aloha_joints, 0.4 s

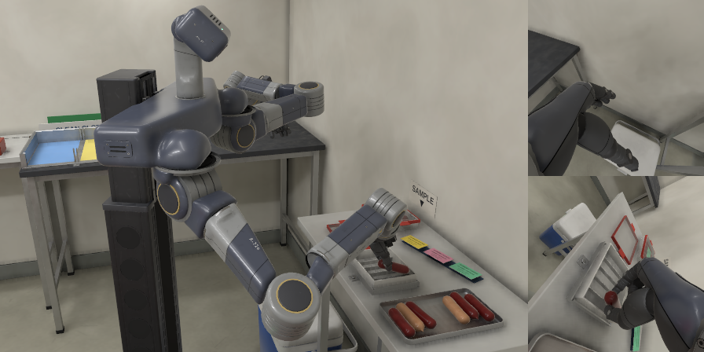R joints 32 64 -73 90 85 -69 -70, 490 -8 72, 37 13 -92, -36 93 -1, 10, tips 15 29 124, 15 62 126, 7 45 63, -10 43 56, -22 42 51. L joints 53 99 86 92 -61 -110 -57, 165 626 201, 45 -30 -84, -37 -92 13, 96, tips 15 12 123, 21 -106 124, 4 -106 125, -13 -107 122, -28 -104 102. Torso joints 521. Base. Camera 361 -1078 694, -14 92 -36, 99 14 -1
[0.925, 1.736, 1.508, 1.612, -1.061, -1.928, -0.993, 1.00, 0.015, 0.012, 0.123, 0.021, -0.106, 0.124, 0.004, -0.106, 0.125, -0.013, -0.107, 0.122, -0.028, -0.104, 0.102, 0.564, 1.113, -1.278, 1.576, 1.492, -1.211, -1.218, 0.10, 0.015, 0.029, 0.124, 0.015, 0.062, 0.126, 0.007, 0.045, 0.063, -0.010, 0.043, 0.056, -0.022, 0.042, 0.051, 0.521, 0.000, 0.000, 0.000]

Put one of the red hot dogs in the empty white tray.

[0.925, 1.736, 1.508, 1.612, -1.061, -1.928, -0.993, 1.00, 0.015, 0.012, 0.123, 0.021, -0.106, 0.124, 0.004, -0.106, 0.125, -0.013, -0.107, 0.122, -0.028, -0.104, 0.102, 0.572, 1.069, -1.314, 1.579, 1.428, -1.171, -1.203, 0.00, 0.016, 0.043, 0.121, 0.017, 0.050, 0.121, 0.007, 0.045, 0.063, -0.010, 0.043, 0.056, -0.022, 0.042, 0.050, 0.521, 0.000, 0.000, 0.000]
